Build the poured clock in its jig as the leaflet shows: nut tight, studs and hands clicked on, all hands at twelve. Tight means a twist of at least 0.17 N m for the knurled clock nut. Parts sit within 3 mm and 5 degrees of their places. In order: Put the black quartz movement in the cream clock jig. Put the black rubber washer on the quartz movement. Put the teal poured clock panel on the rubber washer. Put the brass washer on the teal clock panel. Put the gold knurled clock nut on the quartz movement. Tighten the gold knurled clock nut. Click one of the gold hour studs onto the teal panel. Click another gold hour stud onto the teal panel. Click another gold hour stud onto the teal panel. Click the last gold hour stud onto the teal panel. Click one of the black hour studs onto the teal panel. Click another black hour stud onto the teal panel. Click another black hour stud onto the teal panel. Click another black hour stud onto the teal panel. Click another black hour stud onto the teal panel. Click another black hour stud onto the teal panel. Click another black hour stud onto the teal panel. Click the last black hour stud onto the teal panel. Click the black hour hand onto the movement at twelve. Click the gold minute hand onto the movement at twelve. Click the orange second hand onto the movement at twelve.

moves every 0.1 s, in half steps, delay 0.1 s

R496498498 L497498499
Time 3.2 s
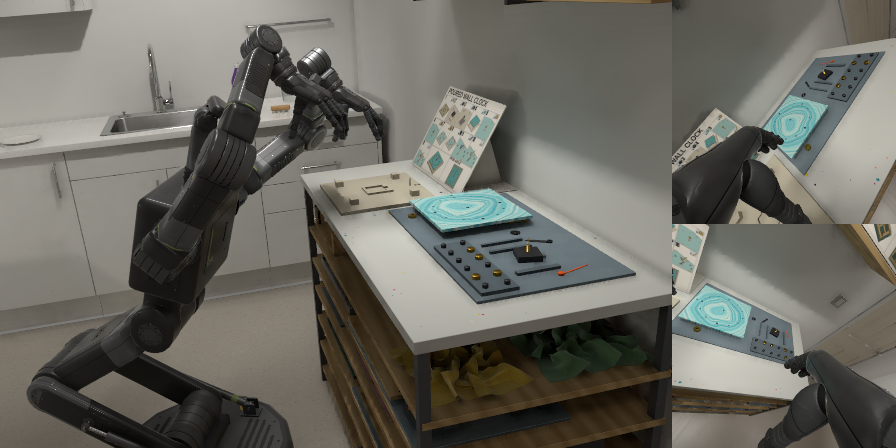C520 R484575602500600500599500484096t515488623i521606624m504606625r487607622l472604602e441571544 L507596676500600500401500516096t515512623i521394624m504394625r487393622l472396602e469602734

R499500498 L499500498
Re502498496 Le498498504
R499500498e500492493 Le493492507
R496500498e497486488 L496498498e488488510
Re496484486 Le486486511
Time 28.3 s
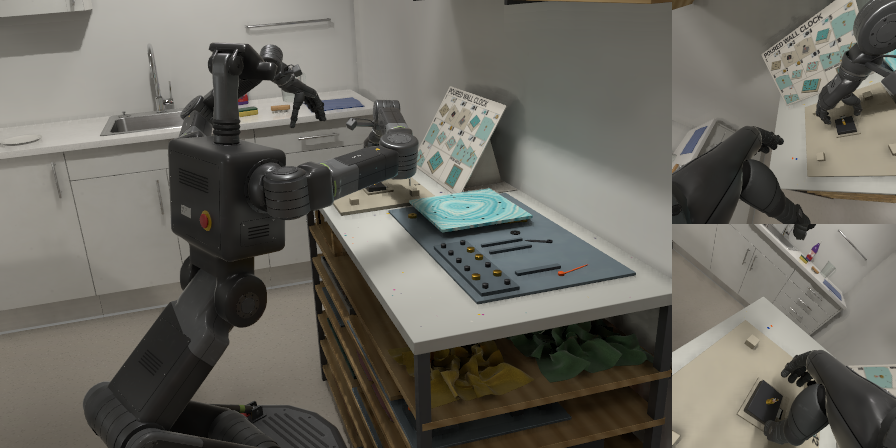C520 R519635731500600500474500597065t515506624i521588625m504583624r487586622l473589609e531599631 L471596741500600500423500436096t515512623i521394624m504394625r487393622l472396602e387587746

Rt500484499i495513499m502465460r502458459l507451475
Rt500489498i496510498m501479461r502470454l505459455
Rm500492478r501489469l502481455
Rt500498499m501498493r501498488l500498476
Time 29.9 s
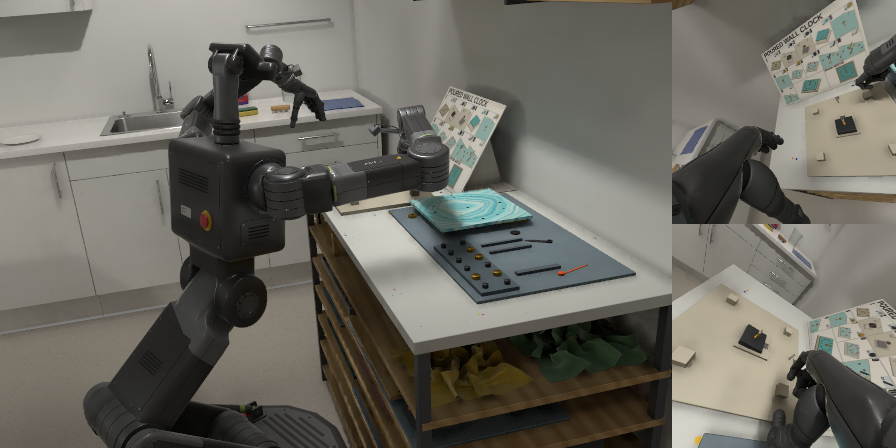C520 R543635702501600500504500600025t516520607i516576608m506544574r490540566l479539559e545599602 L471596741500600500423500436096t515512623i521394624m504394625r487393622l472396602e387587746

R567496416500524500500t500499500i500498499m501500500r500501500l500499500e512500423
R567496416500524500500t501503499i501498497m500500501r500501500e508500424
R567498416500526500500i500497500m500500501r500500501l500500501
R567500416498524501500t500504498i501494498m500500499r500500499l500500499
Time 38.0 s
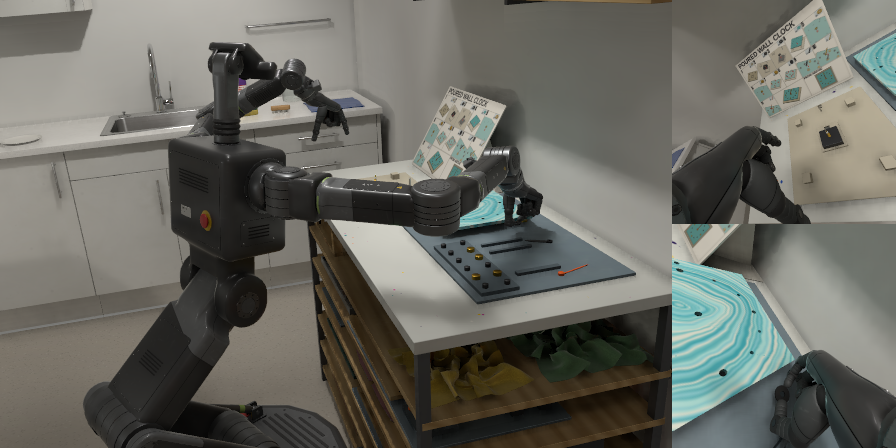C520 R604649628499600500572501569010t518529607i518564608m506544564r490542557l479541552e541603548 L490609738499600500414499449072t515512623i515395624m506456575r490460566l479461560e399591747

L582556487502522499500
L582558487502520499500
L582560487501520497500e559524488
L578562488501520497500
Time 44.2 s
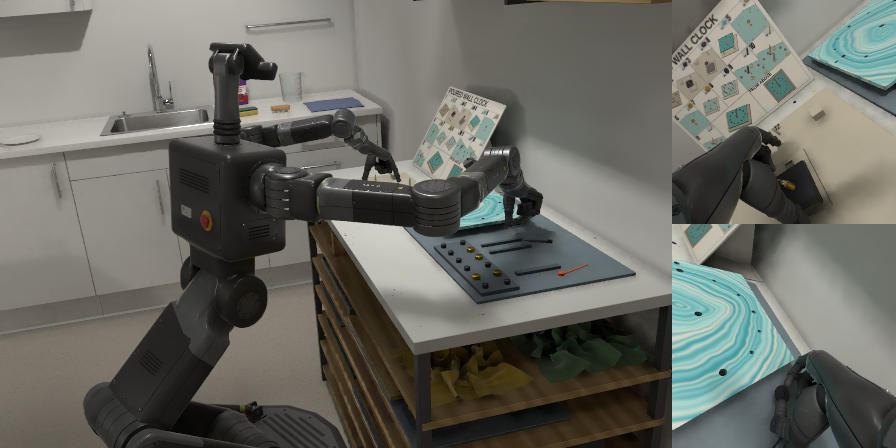C520 R604649628499600500572501569010t518529607i518564608m506544564r490542557l479541552e541604547 L524647732500600500403500476072t515512623i515395624m506456575r490460566l479461560e423609742

L500502500
L501500502
L501500502
L501498502
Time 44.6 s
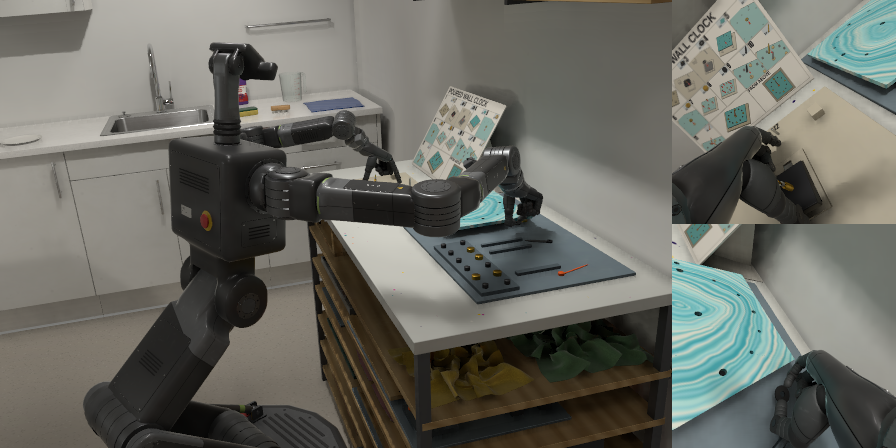C520 R604649628499600500572500569010t518529607i518564608m506544564r490542557l479541552e541604547 L525648732500600500403500476072t515512623i515395624m506456575r490460566l479461560e424610742

hold
L500498500
hold
L498500501
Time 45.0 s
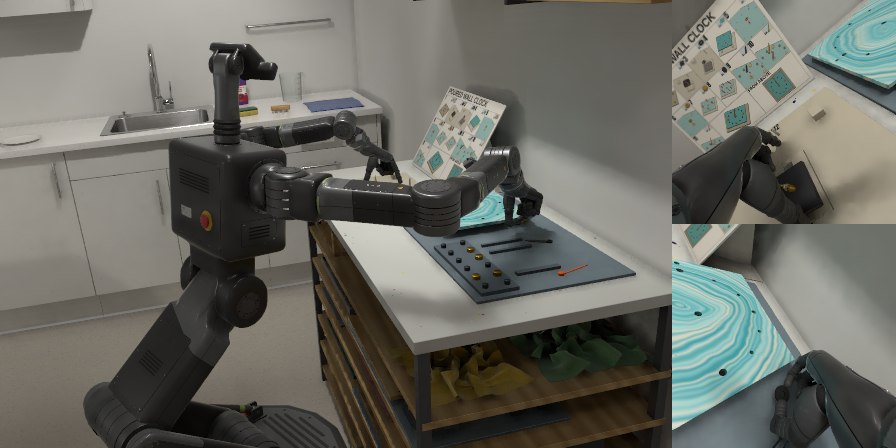C520 R604649628499600500572501569010t518529607i518564608m506544564r490542557l479541552e541604547 L526648733500600500403500476072t515512623i515395624m506456575r490460566l479461560e424610742

hold
L498498501
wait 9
Lt500499500
hold
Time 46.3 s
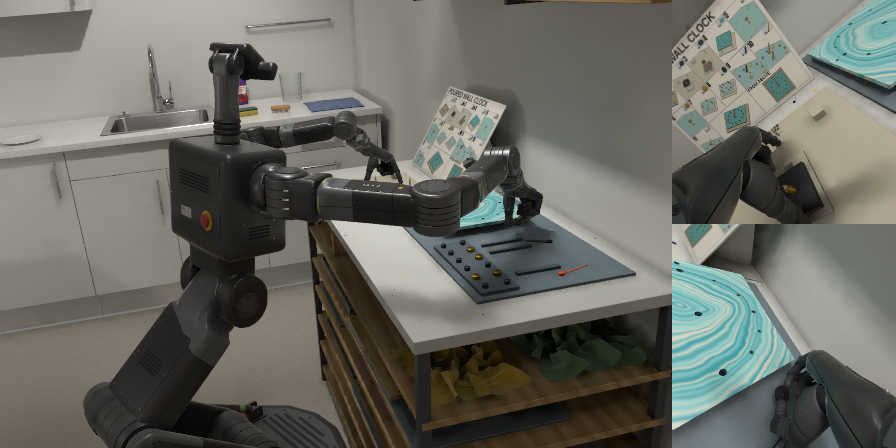C520 R604649628499600500572501569010t518529607i518564608m506544564r490542557l479541552e541604547 L526648733500600500403501476072t515513623i515395624m506456575r490460566l479461560e425610742

Rt499503499i501495498r500501500
hold
hold
hold
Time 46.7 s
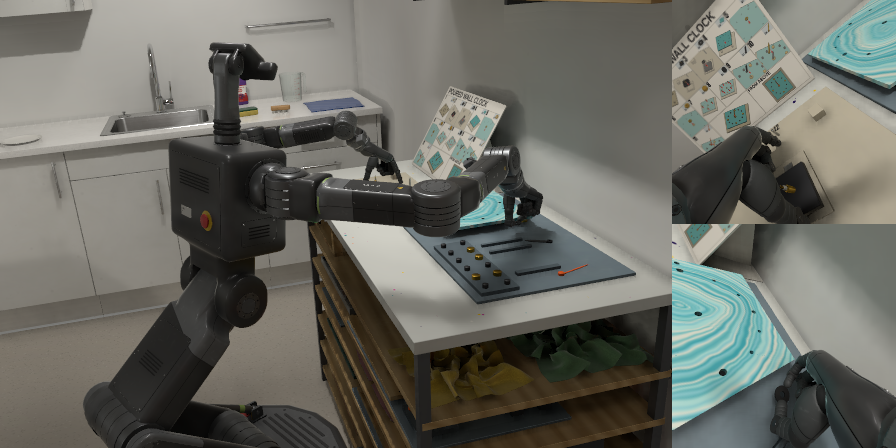C520 R604649628499600500572501569010t517529607i518564608m506544564r490542558l479541552e541604547 L526648733501600500403501476072t515512623i515395624m506456575r490460566l479461560e425610742

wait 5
Lt500499500
hold
hold
Lt500497500
Lt500496501
hold
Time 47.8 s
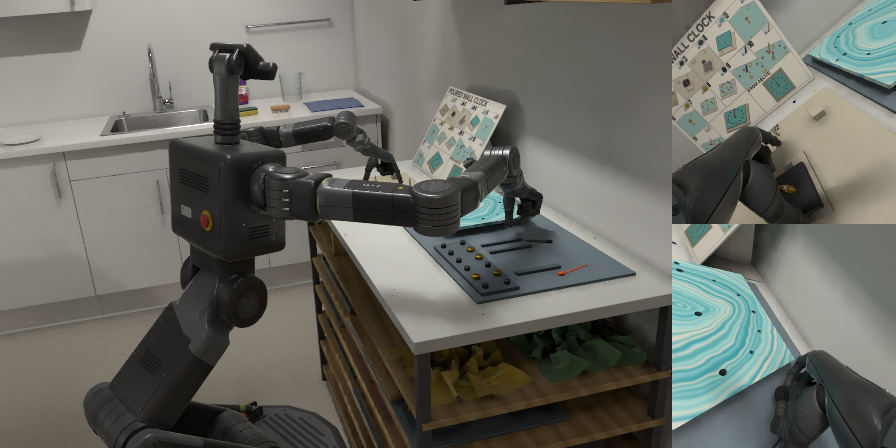C520 R604649628499600500572500569010t517529607i518564608m506544564r490542558l479541552e541604547 L526648733500600500403500476071t515511623i515395624m506456575r490460566l479461560e425610742

hold
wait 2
Lt500496501
Lt500497500
hold
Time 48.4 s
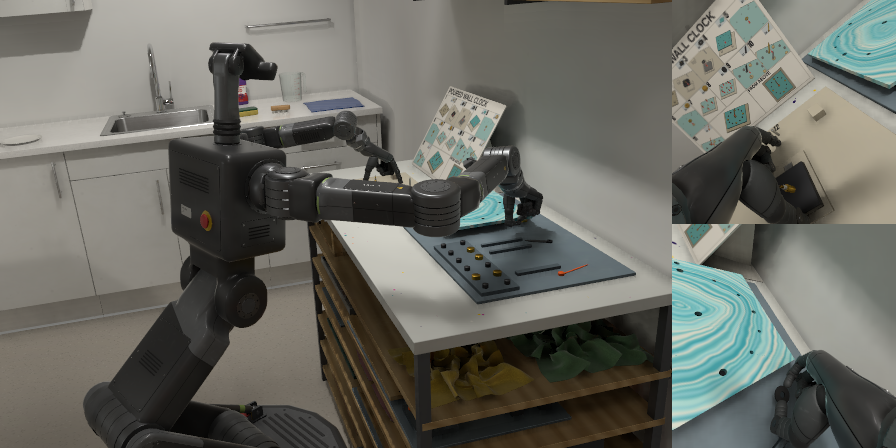C520 R604649628499600500572500569010t517529607i518564608m506544564r490542558l479541552e541604547 L526648733500600500403500476070t515511623i515395624m506456575r490460566l479461560e425610742

hold
hold
hold
hold
hold
hold
hold
hold
hold
hold
hold
Rt500504498
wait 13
Lt501498501
R497494502 L498496501
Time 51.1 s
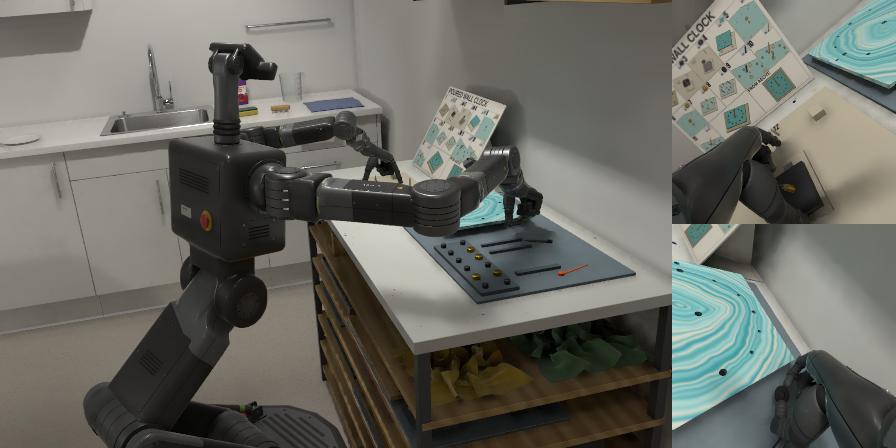C520 R604649628499600500572500569010t517529607i518564608m506544564r490542558l479541552e541604548 L526648733500600500403500476070t515510622i515395624m506456575r490460566l479461560e425610742

R493480507 L498482501e503486501
R484462515500498500500 L497464499
R470444534500494500500 L494442499
R454438554500490500500 L488430500t500499500
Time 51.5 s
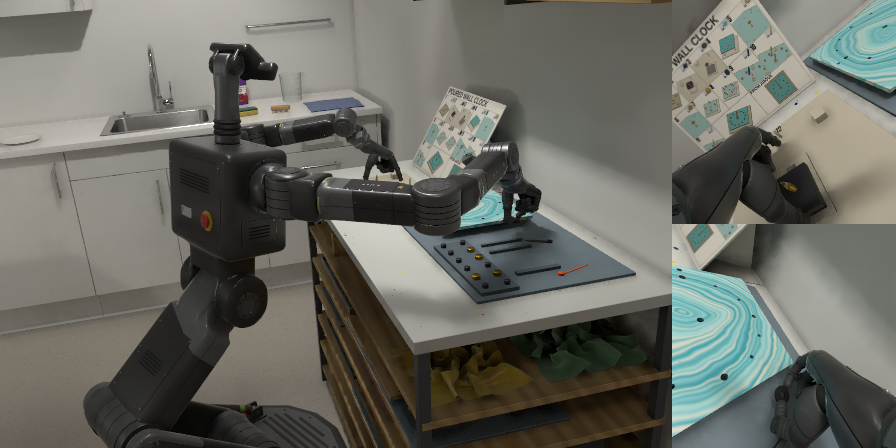C520 R603645630499600500572501570010t517529607i518564608m506544564r490542558l479541552e541603548 L526645733501600500403501476069t516510623i515395624m506456575r490460566l479461560e425608742

R440452572499488498500e513482535 L469426501500496500500t499503500
R431474581499486498500e513486539 L446436502500492500500
R425488587500484500500e514492543 L427448502500490500500t499503500
R425494587501484502500 L417462501498490501500
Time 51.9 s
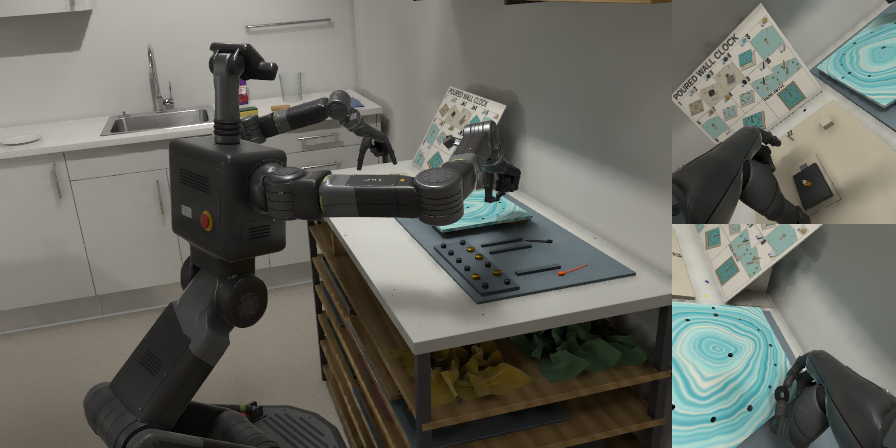C520 R592636644500600500566500575010t517529607i518564608m506544564r490542558l479541552e544599554 L520631733501600500404501473071t515512623i515395624m506456575r490460566l479461560e421601743

R426496588500484500500 L413474502498488501500
R426498588500482500500 L411478503500488500500
R428498587500484500500 L410480501501488502500e427486509
R426498588500484500500 L410480501499488503500
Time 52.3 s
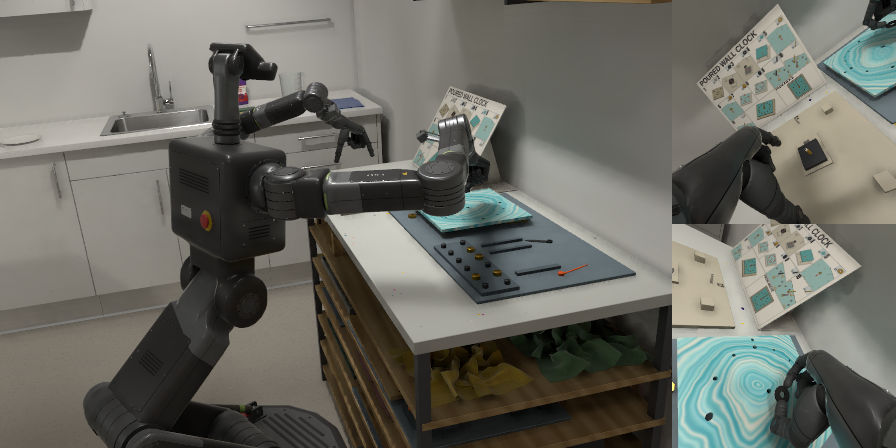C520 R576636662500600499556501583010t517529607i518564608m506544564r490542558l479541552e547599566 L503624733501600500406501465072t515512623i515395624m506456575r490460566l479461560e407599747

R427496586502484499500t501504498i500496499e505492571 L412480500498488501500
R427498586503484501500e502492577 L413480502498488501500
R429496585501484502500 L413478502500488500500
R429498585500484500500 L413478502501488502500
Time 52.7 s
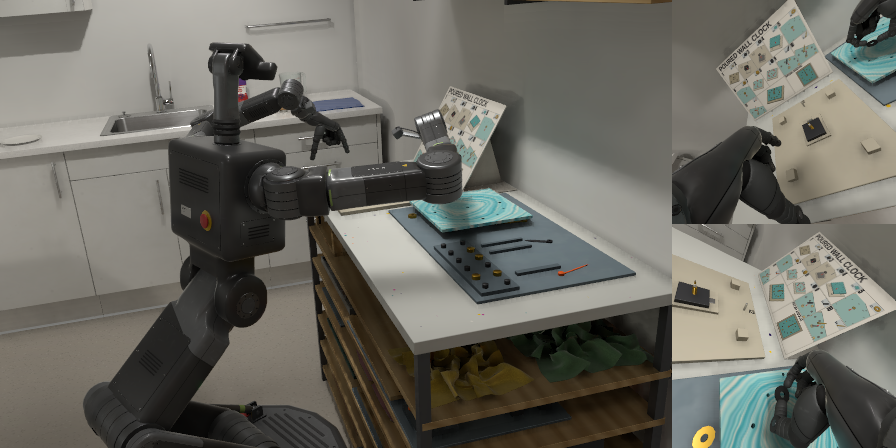C520 R561636681500600500546500589010t518529607i518564608m506544564r490542558l479541552e548598581 L484620734501600500410501457072t515512623i515395624m506456575r490460566l479461560e390597748

R429498585500484500500 L412480500499488503500
R427498586502484499500e484494589 L413480499498488501500
R427498586502484499500t499502499i500497499m500500501r500500501l500500501e478494588 L413478499498488501500
R429498585502484499500m500500502r500499502e473496587 L413478499500488500500
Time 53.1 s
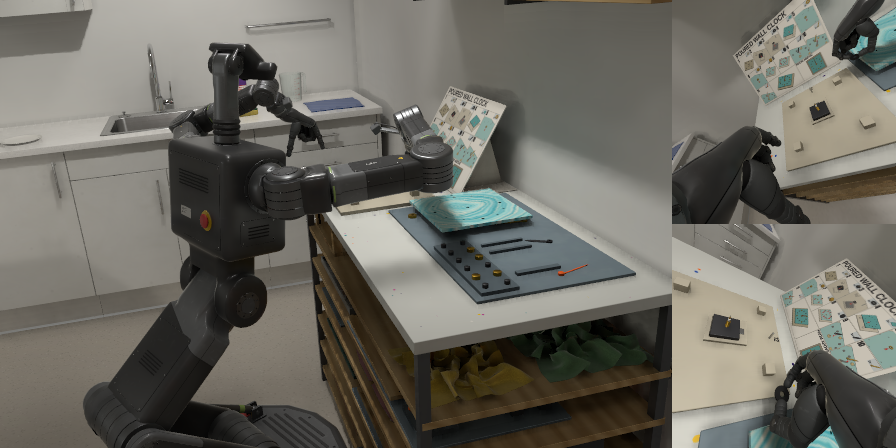C520 R546636700499600499535501594010t518529607i518564608m506544564r490542558l479541552e546597599 L465616734501600500414501449072t515512623i515395624m506456575r490460566l479461560e374597745

R429498585501484502500m500500503l500499502e467498588 L413478499501488502500
R429500585501484502500 L413480499499488503500
R432502580502484499500 L418480498498488501500
R438508574502486499500 L422480498500488500500
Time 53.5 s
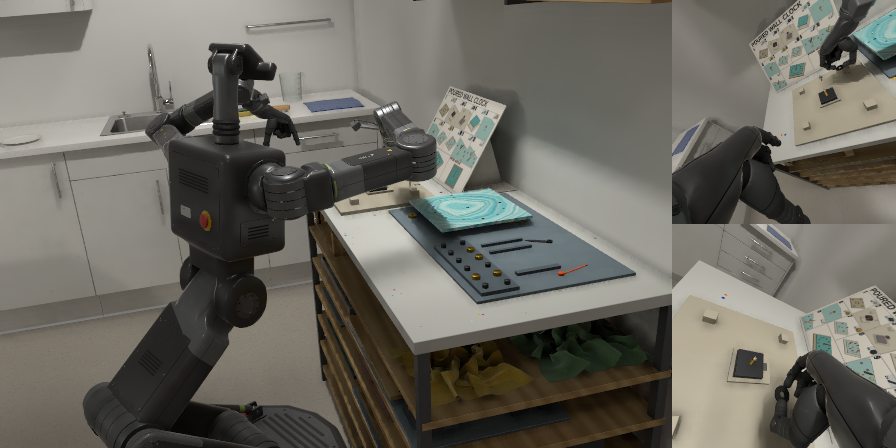C520 R531636719499600499524501597010t518529607i518564608m506544567r490541560l478540554e539597618 L447613735500600500419501441072t515512623i515395624m506456575r490460566l479461560e358597739

R456516553502490499500t500503498i501497498 L438484497501492502500
R474522529t500504498i501495498m500500499 L457488497499494503500
R492516510503498501500r500501499l501501499 L480492499
R498504501m500500498
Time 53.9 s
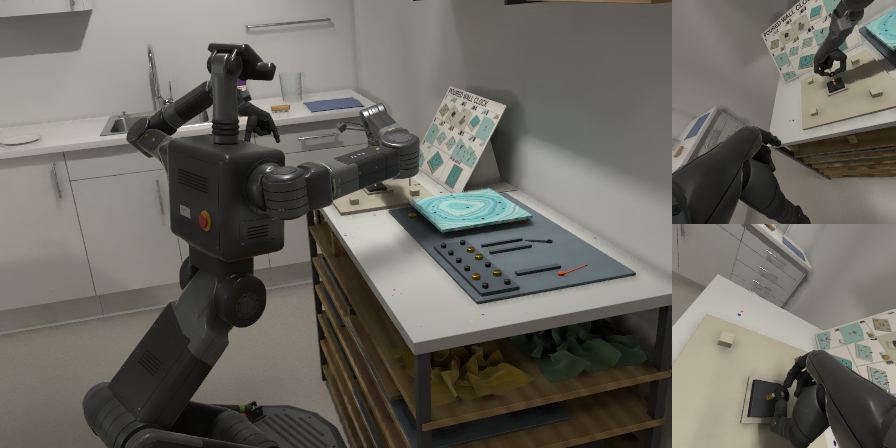C520 R520640731500600499516501599010t518530606i518564608m506544567r490541560l478540554e532599630 L433610735500600500423500436072t515512623i515395624m506456575r490460566l479461560e346598732

R501498497 L501496497500500500500
Rr500500499
hold
hold
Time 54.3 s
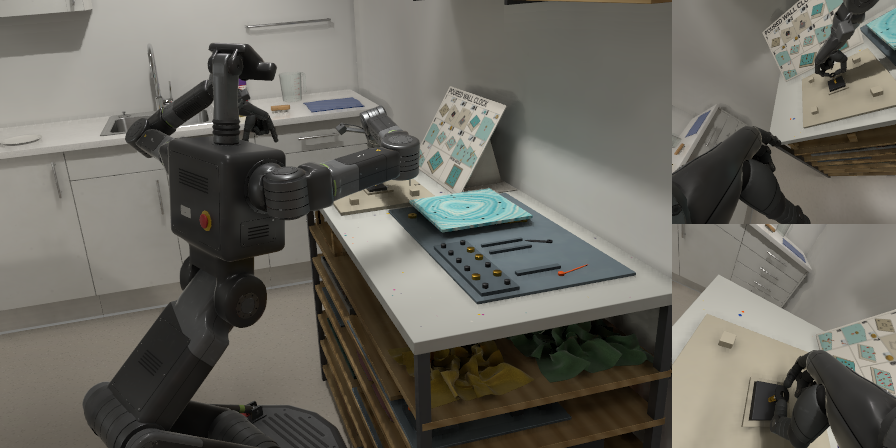C520 R521640731499600500516500599010t518530606i518564609m506544566r490542559l479541553e532600630 L433609735500600500424500436072t515512623i515395624m506456575r490460566l479461560e346598732

R501498494 L502498496
L503498493
hold
hold
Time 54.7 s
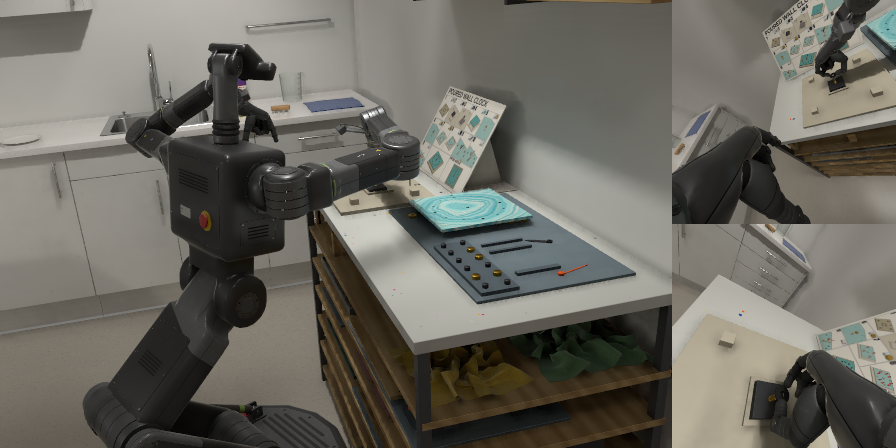C520 R521640731499600500516500599009t518530606i518564609m506544565r490542558l479541553e532600629 L433609735500600500424500436072t515512623i515395624m506456575r490460566l479461560e346598732

hold
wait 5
R502504499
R503512501
R502516499
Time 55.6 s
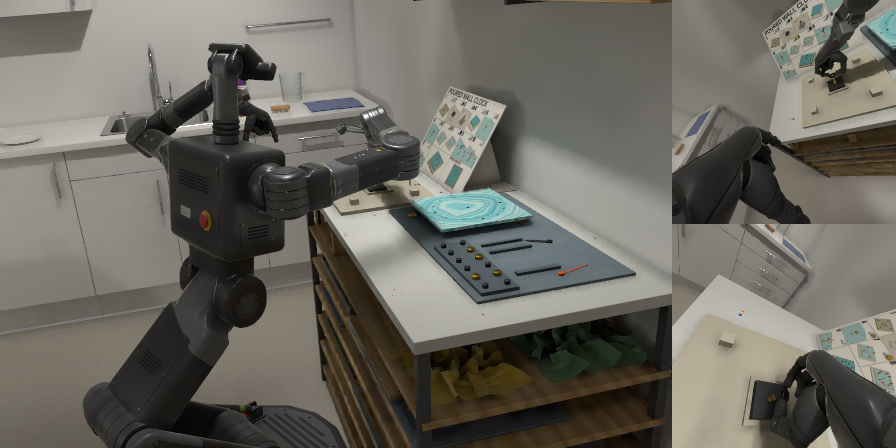C520 R521641731499600500516500599009t518530606i518564609m506544565r490542558l479541553e532600630 L433609735500600500424500436072t515512623i515395624m506456575r490460566l479461560e346598732

R501514497
R501514497e498500501
R501512497
R500512496
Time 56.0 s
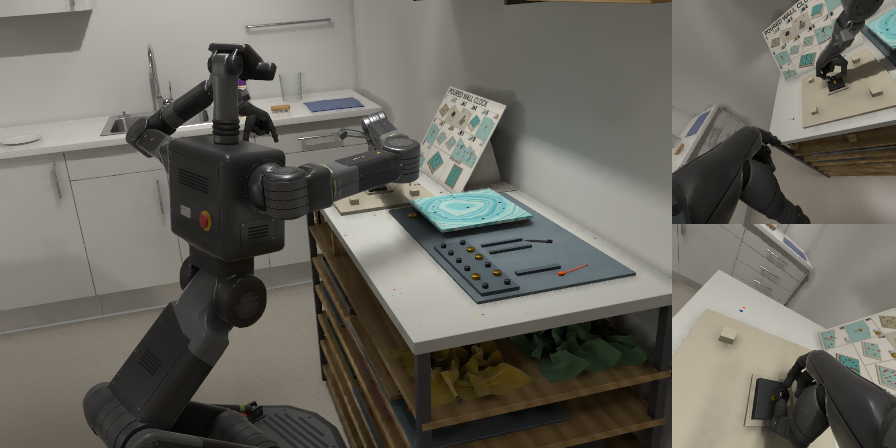C520 R521645731499600500516500599009t518530606i518564609m506544565r490542558l479541553e532601630 L433609735500600500423500436072t515512623i515395624m506456575r490460566l479461560e346598732

R498514497
R499512498
R501512497
R501512497
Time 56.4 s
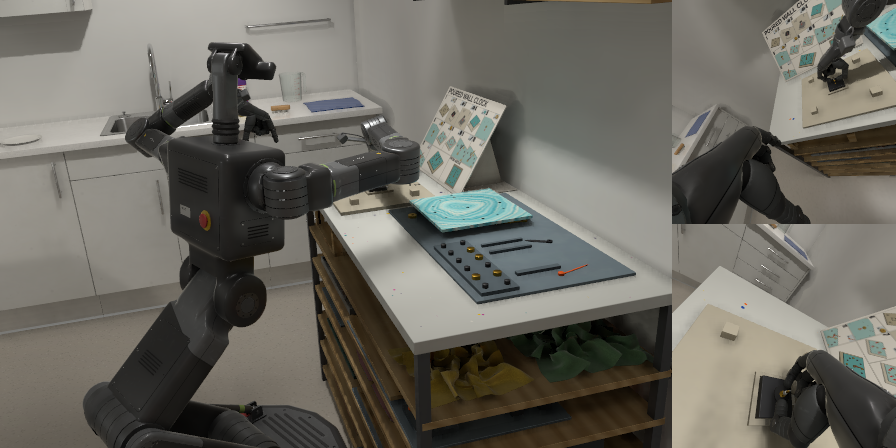C520 R521648731499600500516500599009t518530606i518563608m506544565r490542558l479541553e532603629 L433609735500600500424500436072t515512623i515395624m506456575r490460566l479461560e346598732

R501510497t499503499i501495497
R499506498
hold
hold
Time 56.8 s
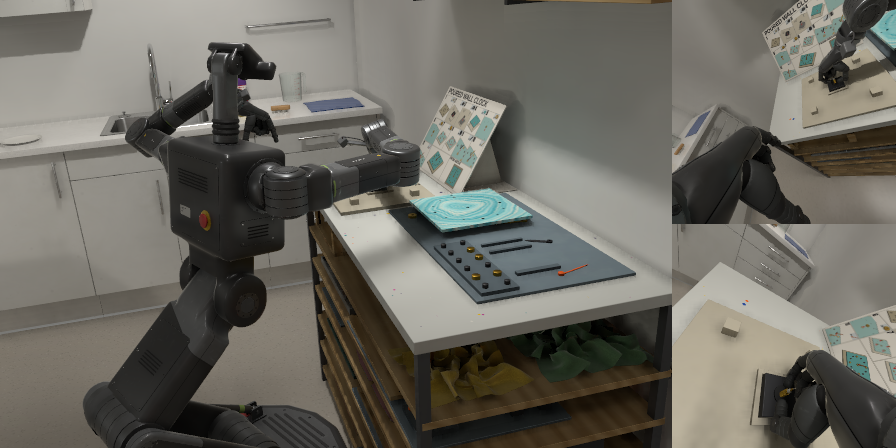C520 R521650731499600500516500599009t518530607i518563608m506544565r490542558l479541553e532604629 L433609735500600500424500436072t515512623i515395624m506456575r490460566l479461560e346598732

Ri501494497
Rm500500499l500500499
Rr500501499
hold
hold
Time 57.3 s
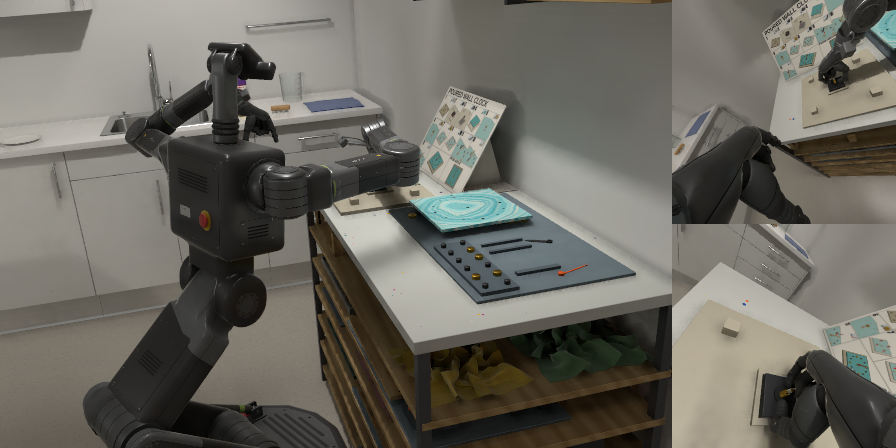C520 R521650731499600500516500599009t517530607i518563608m507544565r490543558l479541552e532604630 L433609735500600500424500436072t515512623i515395624m506456575r490460566l479461560e346598732

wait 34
Rt500503499i501495497
Rt500501500i501498499
Rt500499500i500501500
hold
Rt500498500i499502500
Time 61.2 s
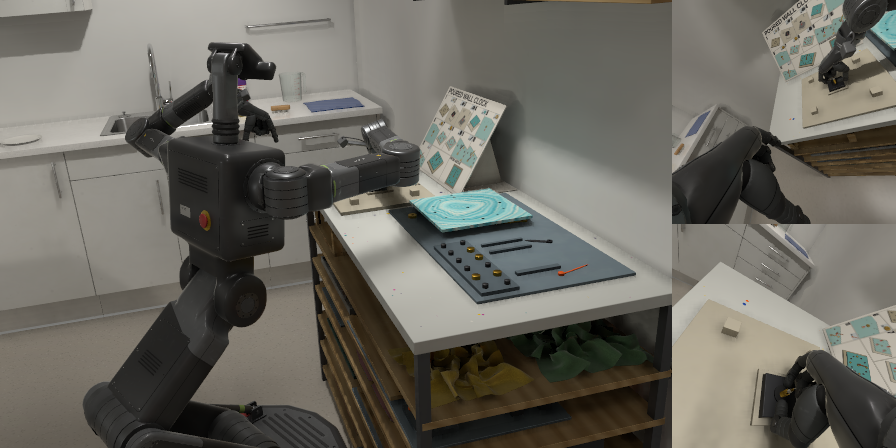C520 R521650731499600500516500599010t517529607i518563608m507544565r490543558l479541552e532604630 L433609735500600500424500436072t515512623i515395624m506456575r490460566l479461560e346598732

Rt500497500i500503500
Rt499495500i499505500
Ri499507500m500499504r500500502l500499503
Rt500498500m500500506r500498506l500499504
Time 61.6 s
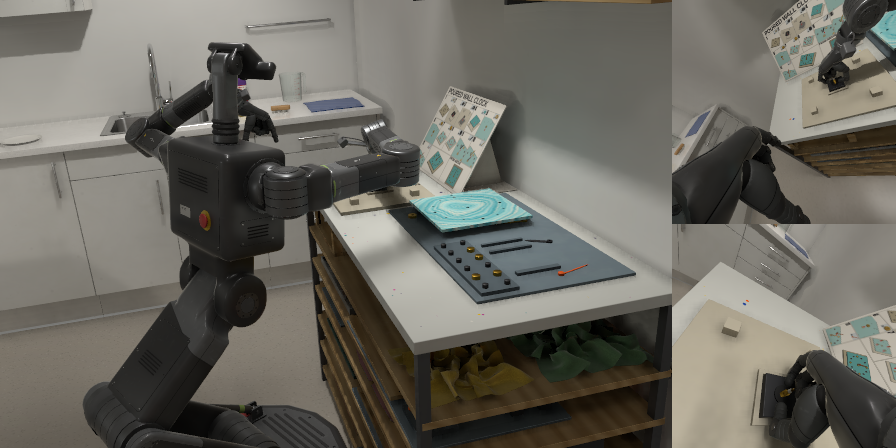C520 R521650731499600500516500599015t517525607i517567607m507544565r490543558l479541552e532604629 L433609735500600500424500436072t515512623i515395624m506456575r490460566l479461560e346598732

Ri499505501m500499507l500499503
Rm500500506r500500503l500500502
R501488497r500500502l500500502
R501474497i500501501r500500502
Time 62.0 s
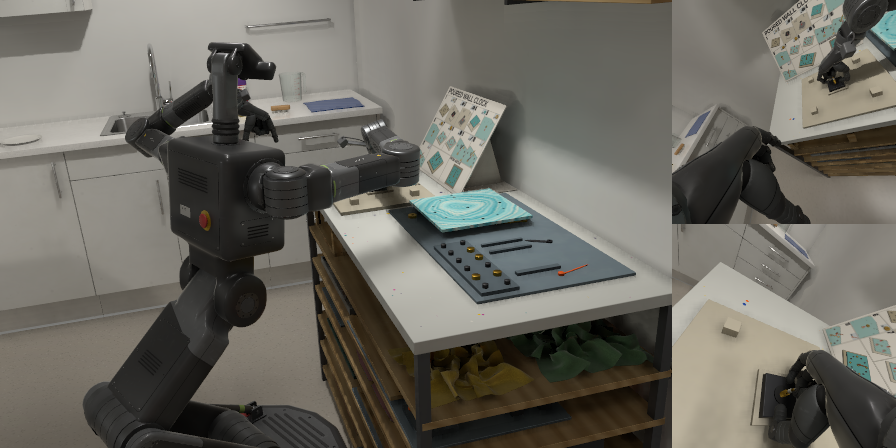C520 R521650731499600500516500599018t517524607i517572608m507543573r490541563l478540556e532604629 L433609735500600500424500436072t515512623i515395624m506456575r490460566l479461560e346598732

R501452497i500498500l500500502
R500436496
R498438497r500499501
R499452498i500499500l501500501
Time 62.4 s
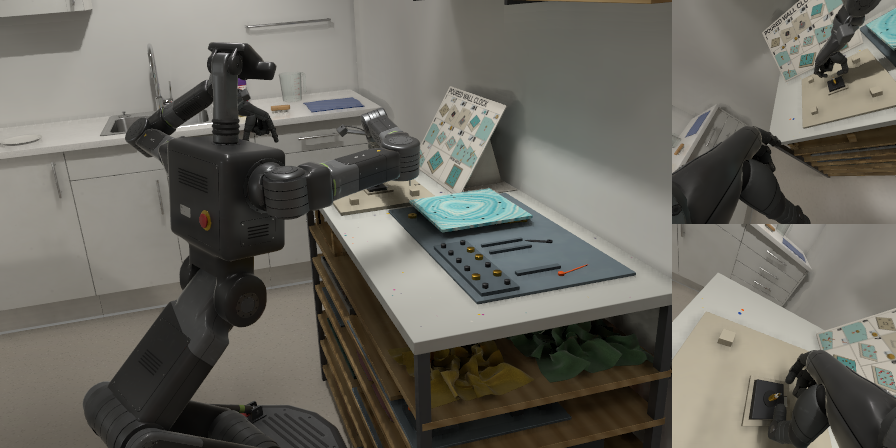C520 R521640731499600500516500599018t517524607i517571608m507544574r490541565l478540558e532600629 L433609735500600500423500436072t515512623i515395624m506456575r490460566l479461560e346598732

R499470498
R501488497
Rl500499501
hold
hold
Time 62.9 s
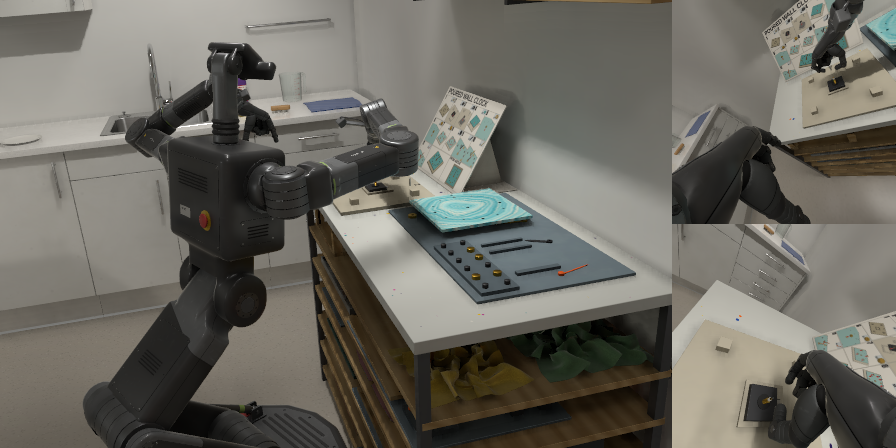C520 R521635731499600500516500599018t517524607i517570608m507544574r490540566l479539559e531597630 L433609735500600500424500436072t515512623i515395624m506456575r490460566l479461560e346598732

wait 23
R512498485499502498500t499495500i499504499 L517500489t500496501i500503501
R526498471t499490502i499509501e516494477 L537504480500498500500
R548498452500506500500t497486510i498514510e529494457 L563508469500494500500t500497501i500503501
R561498439501508502500t499486515i499517518 L582510461500492500500
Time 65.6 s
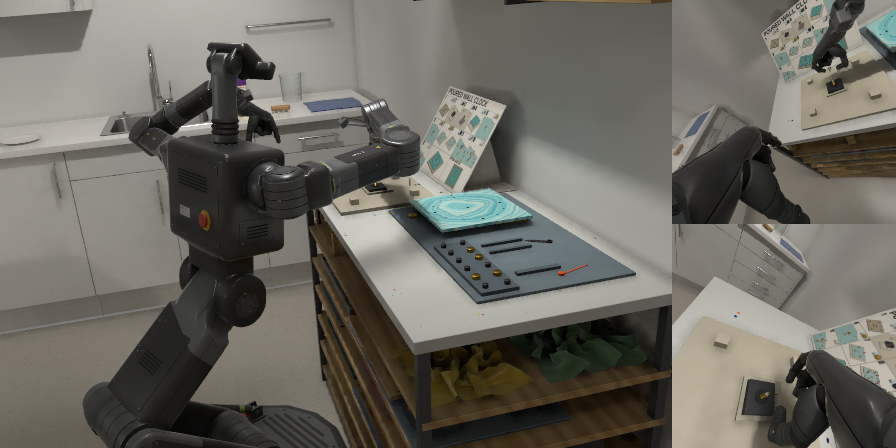C520 R523635729500600499517501599024t516520607i516574608m507544574r490540566l479539560e533597628 L437610733500600500424500435068t515509624i515397624m506456575r490460566l479461560e350597735

R570498428501510502500t500483514i500514514 L595514452502492499500e618480550
R572498427500508500500t501481508i500516506 L598514453502492499500e625474538
R572496427500508500500i500510501 L598514453500492500500
R572496427500510500500i500507500 L598514453500492500500
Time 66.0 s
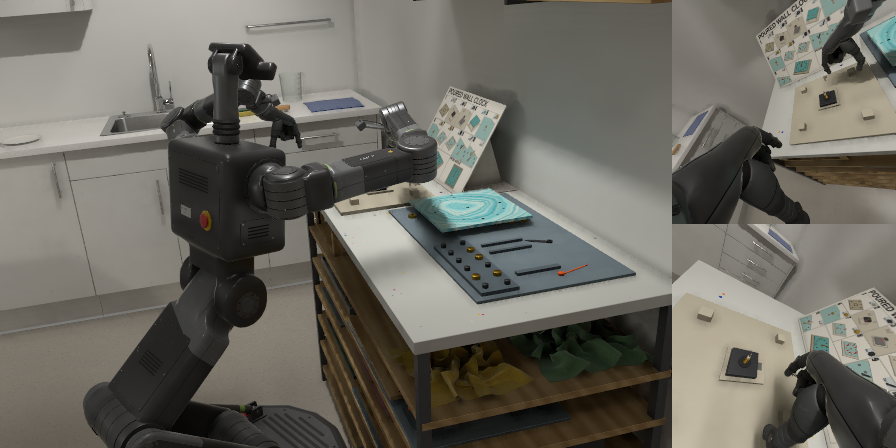C520 R538636715500600500523500597055t516499624i515595625m507544574r490540566l479539560e541597613 L456613725500600500428500431066t515509624i515398625m506456575r490460566l479461560e374593745

R572498424498510501500t499498500 L599516450500492500500
R572498427498510501500t499499500e518500436 L597514451502492499500e619468492
R572498427500508500500e515498435 L598514453502492499500e612464482
R572496427500508500500 L597512454502492499500e609464472
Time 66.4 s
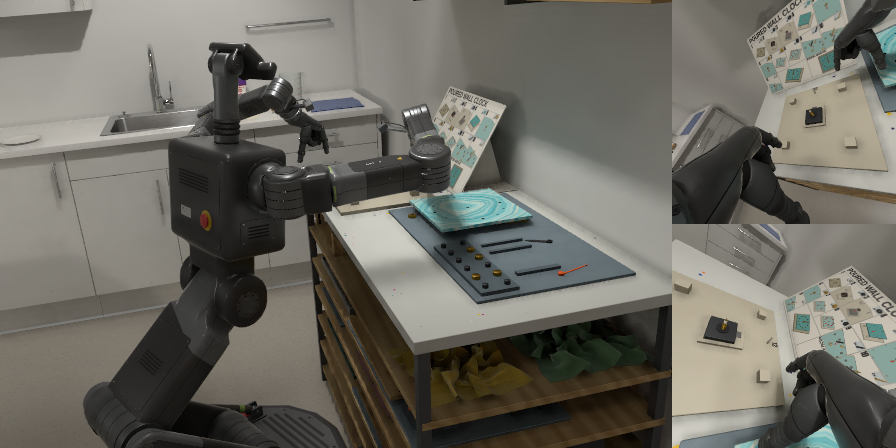C520 R553636700499600500530500595066t515492624i515602625m507544574r490540566l479539560e546598599 L477617715500600500432500427066t515509624i515398625m506456575r490460566l479461560e402588746

R572496427500510500500 L598514453500494500500e606468465
R572496427499510498500 L598514453501492497500e603478460
R572500427499510498500 L598516453501492497500e602494455
R570498428500510500500 L598514456499492498500e598498449
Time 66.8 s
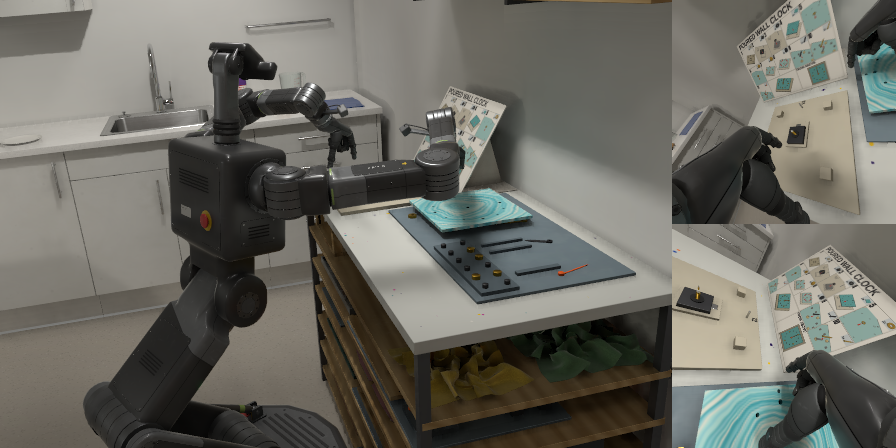C520 R569635684500600500536500593066t515491624i515602625m507544574r490540566l479539560e548599585 L498620705499600500436500423066t515509624i515398625m506456575r490460566l479461560e425582739

R572498427500510500500 L598514456499492498500
R570496428500508500500 L596514457501492497500
R570496428500508500500 L597516454502492499500
R570496431500510500500 L596516457500492500500
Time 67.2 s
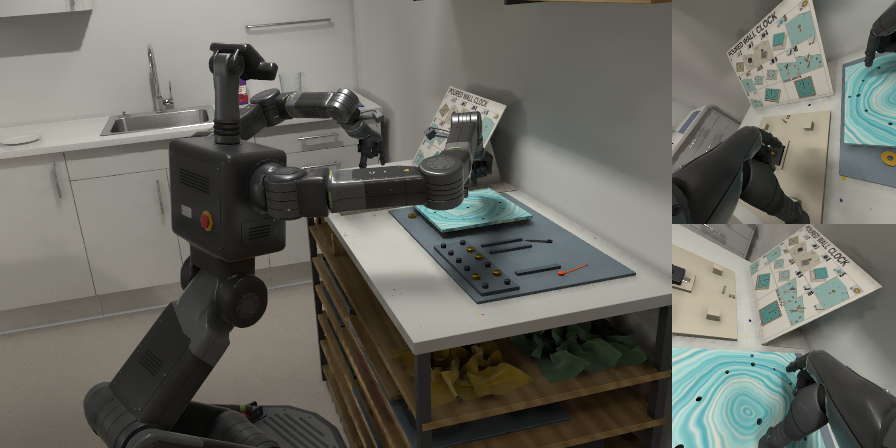C520 R585635669500600500543500590066t515491624i515602625m507544574r490540566l479539560e548600575 L520624695500600500441500419066t515509624i515398625m506456575r490460566l479461560e445582727

R570498431497510499500 L596518457499494498500e574508419
R571498430497510499500 L593524459501494497500
R566502433500508500500e496500483 L580540465501494497500
R560508437500508500500e497500485 L564556470499494498500e547548433
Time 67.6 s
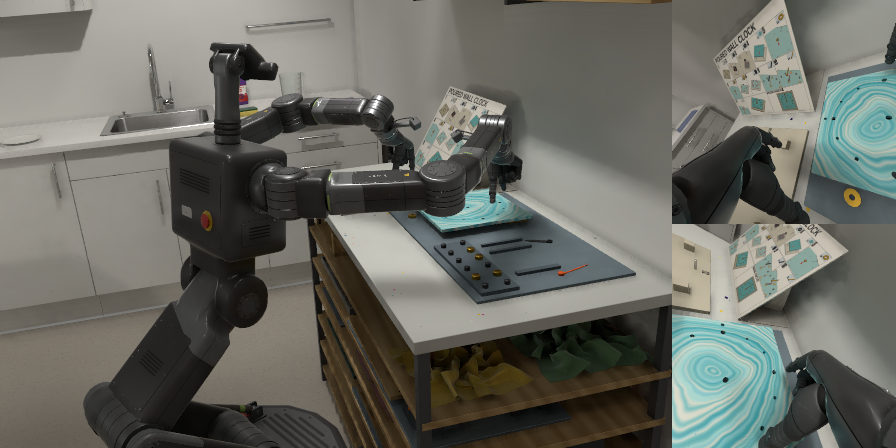C520 R600635654499600500549501587066t515491624i515602625m507544574r490540566l479539560e547601569 L540628686499600501446500416066t515509624i515398625m506456575r490460566l479461560e461584710

R537520462499506498500 L538554485
R515526483 L514546496
R501516497 L499524503
L496508500
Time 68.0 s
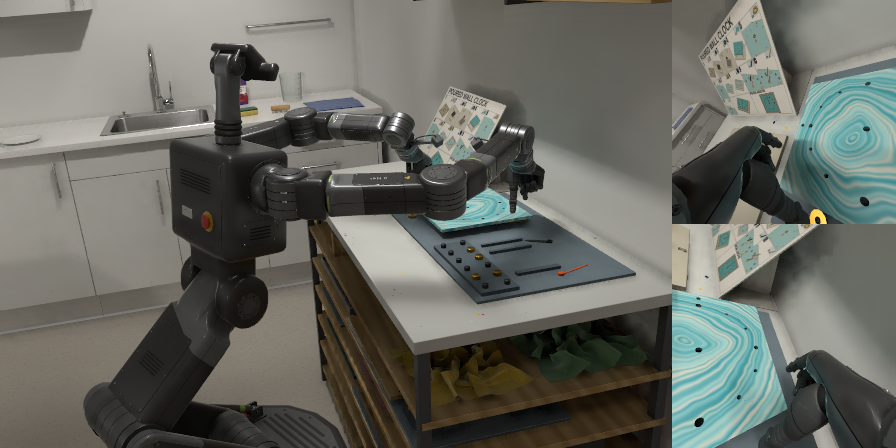C520 R610640645499600499552501585066t515491624i515602625m507544574r490540566l479539560e547602567 L550640681499600500448500415066t515509624i515398625m506456575r490460566l479461560e468592701

hold
hold
hold
hold
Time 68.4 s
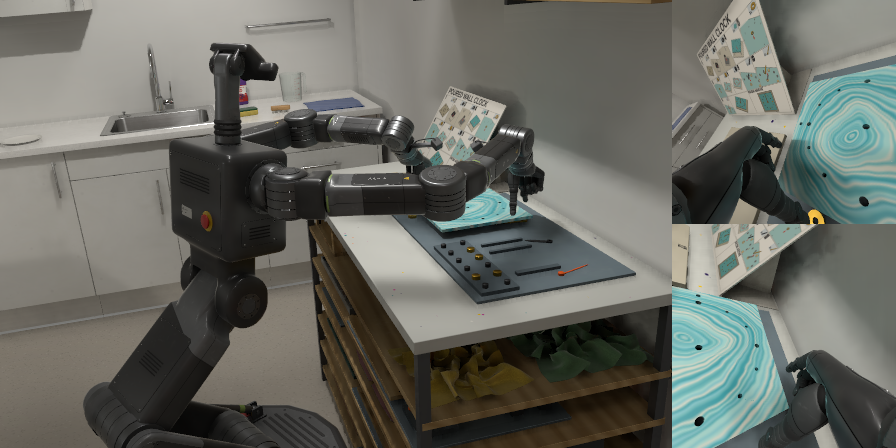C520 R609641645500600499552501585066t515491624i515602625m507544574r490540566l479539560e547602566 L550641681500600500448500415066t515509624i515398625m506456575r490460566l479461560e468593701

L495498503
R495496503 L494498506
R493496504
R495496503
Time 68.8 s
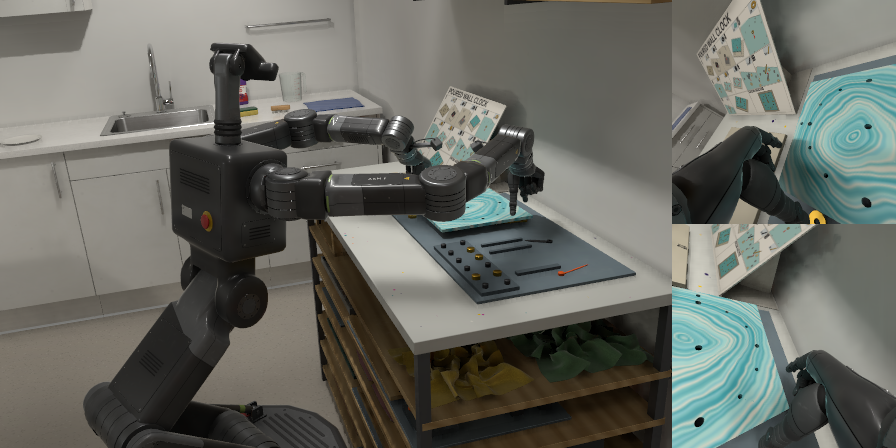C520 R609641645499600499552501585066t515491624i515602625m507544574r490540566l479539560e547602567 L550641682500600500448500415066t515509624i515398625m506456575r490460566l479461560e468593701

hold
hold
R497514502 L497514502
R498530504 L497530502
R498532504 L497532502
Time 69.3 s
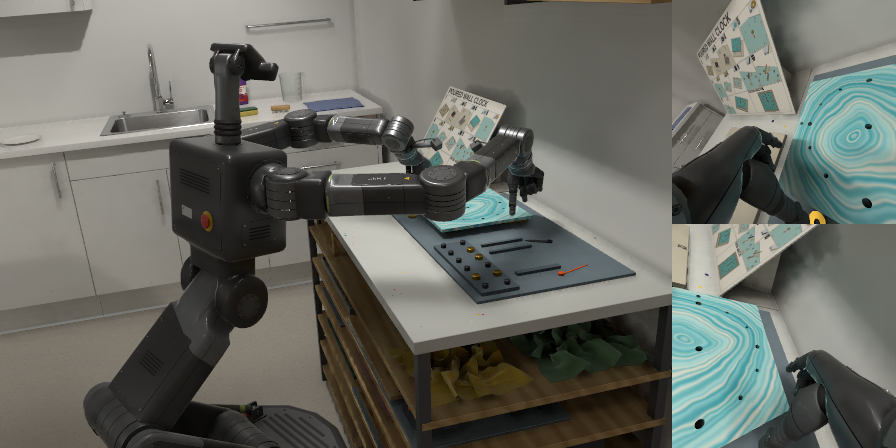C520 R609642646500600499552501585066t515491624i515602625m507544574r490540566l479539560e547603567 L550642682500600500448500415066t515509624i515398625m506456575r490460566l479461560e468594702

R498520501 L498522501
R497510499
L497500499
hold
